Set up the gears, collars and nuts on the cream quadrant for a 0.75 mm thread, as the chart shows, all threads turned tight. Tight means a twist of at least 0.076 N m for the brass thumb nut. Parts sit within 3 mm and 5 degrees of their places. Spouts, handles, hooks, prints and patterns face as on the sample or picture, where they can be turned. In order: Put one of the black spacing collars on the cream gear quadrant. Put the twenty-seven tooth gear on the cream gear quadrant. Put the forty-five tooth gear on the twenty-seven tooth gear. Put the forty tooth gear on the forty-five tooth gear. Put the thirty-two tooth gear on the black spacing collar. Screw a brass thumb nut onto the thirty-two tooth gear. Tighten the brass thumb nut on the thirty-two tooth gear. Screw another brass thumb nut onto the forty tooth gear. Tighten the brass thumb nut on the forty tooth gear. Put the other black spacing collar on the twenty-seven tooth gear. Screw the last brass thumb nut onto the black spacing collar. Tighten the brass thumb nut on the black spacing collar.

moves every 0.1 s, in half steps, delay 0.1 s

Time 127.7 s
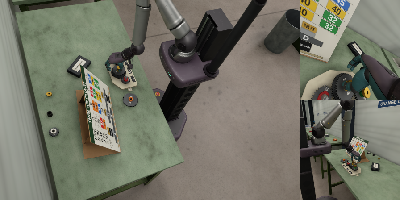C561 R495814466500600499400500505041t517517625i524574625m507574625r490540566l479539560e526681500

R498500559e527498541
R530500550t497501500e529500544
R554500530t496498500e524504539
R562500503t497496501e508506522
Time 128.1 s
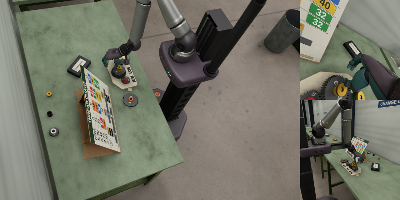C561 R494814474500600500400500505033t515526623i524574625m507574625r490540566l479539560e531680506

R557500474t499494501e492510501
R535500453t501494501e475510479
R506500442t504495501e468508462
R474500453e471504458
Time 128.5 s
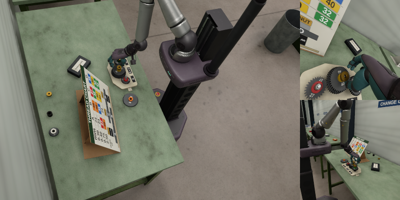C561 R502815471500600499400500505041t510518624i524574625m507574625r490540566l479539560e528682505

R446500472t505502500e482498464
R435500499t503504500e495496483
R438498528t501506499e508494503
R465498547t499506499e518496524
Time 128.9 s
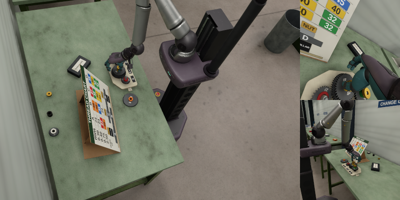C561 R494815466500600499400500505042t518517625i524574625m507574625r490540566l479539560e526681500

R500498557e527498541
R536500547t498501500e528500546
R564500528t498499500e523504541
R573500499e510508524
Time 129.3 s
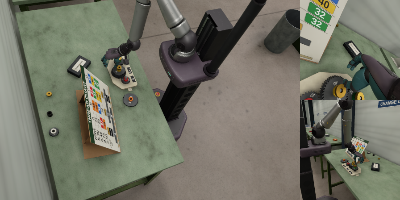C561 R494815474500600500400500505035t516523624i524574625m507574625r490540566l479539560e531681507

R570500472t500496501e491512503
R543500453t501496501e475512479
R506500444t503497501e468508462
R468500454t502499500e471502456
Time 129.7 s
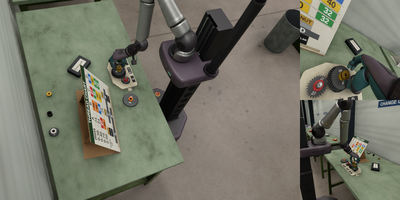C561 R503815471500600499400500505040t514519625i524574625m507574625r490540566l479539560e528683506

R440500471t501501499e482496464
R431498498e495494481
R434498527e508494501
R461498548t497504500e520494524
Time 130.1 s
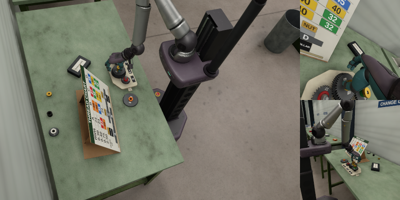C561 R494815466500600500400500505041t517518624i524574625m507574625r490540566l479539560e526682501

R498498557e528496539
R536498547t499501500e531500544
R564498528t500499500e526502539
R573498501e512506524
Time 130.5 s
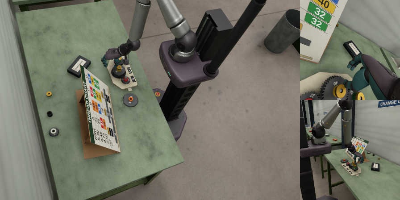C561 R494815474500600500400500505036t515523624i524574625m507574625r490540566l479539560e531681508

R570498472e493510503
R552498460t502496501e484510489
Rt503498501
hold
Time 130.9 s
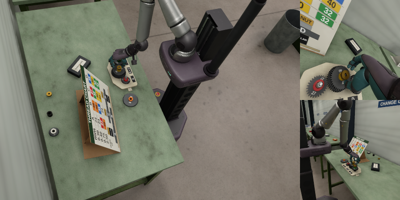C561 R504815471500600499400500505040t515519624i524574625m507574625r490540566l479539560e530683508

Rt500501500
hold
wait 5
R504500501500502500500t500506500i500496500m499495500
hold
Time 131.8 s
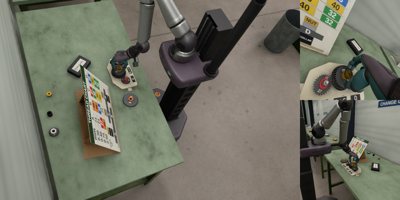C561 R504815470500600499400500505039t515520625i524574625m507574625r490540566l479539560e529683507

R504500501500504500500t500505500i500496500m500495500
R502498500500508500500t500505500i500496500m500495500
R502498500500518500500t500505500i500496500m500496500
R502498500500528500500t500505500i500496500m500495500
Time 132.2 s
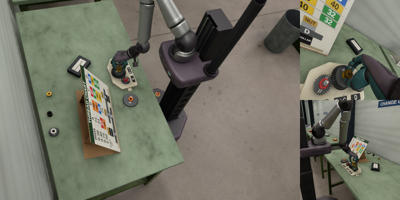C561 R505815470500600499400500508026t515527625i524568625m506567625r490540566l479539560e529683507

R500500500500538500500t500500499i500496500m501500500
R500500500500544500500t501507498i500499500m500498499
R500500500502546500500t502517495i499495498m499493497r500500498l500501498e473512471
R502500500502548500500t503526492i498491497m499489496r500500497l501500497
